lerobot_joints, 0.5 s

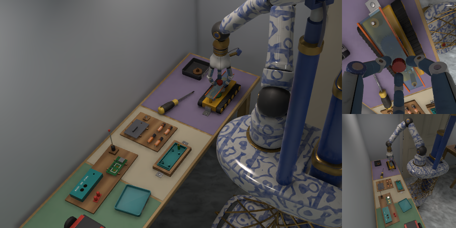R joints 74 39 47 117 -42 42 -121, 387 -236 861, 0 1 -100, -51 86 1, 30, tips 0 -24 147, 20 11 147, -20 11 147. Torso joints 529. Base. Camera -288 1042 2102, 42 -57 -70, -84 -55 -6
{"j1.pos": 73.6, "j2.pos": 39.2, "j3.pos": 46.6, "j4.pos": 117.2, "j5.pos": -42.3, "j6.pos": 42.4, "j7.pos": -121.1, "grip.pos": 21, "thumb_x.pos": 0.0, "thumb_y.pos": -23.5, "thumb_z.pos": 146.7, "index_x.pos": 19.7, "index_y.pos": 11.1, "index_z.pos": 147.2, "middle_x.pos": -20.4, "middle_y.pos": 11.2, "middle_z.pos": 146.9, "t1.pos": 528.9, "forward.pos": 0.0, "left.pos": 0.0, "turn_left.pos": 0.0}

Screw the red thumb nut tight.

{"j1.pos": 74.4, "j2.pos": 39.9, "j3.pos": 47.7, "j4.pos": 117.2, "j5.pos": -43.6, "j6.pos": 42.9, "j7.pos": -126.7, "grip.pos": 14, "thumb_x.pos": 0.0, "thumb_y.pos": -18.5, "thumb_z.pos": 146.7, "index_x.pos": 13.7, "index_y.pos": 8.1, "index_z.pos": 147.2, "middle_x.pos": -15.4, "middle_y.pos": 9.2, "middle_z.pos": 146.9, "t1.pos": 528.9, "forward.pos": -0.1, "left.pos": 0.0, "turn_left.pos": 0.0}
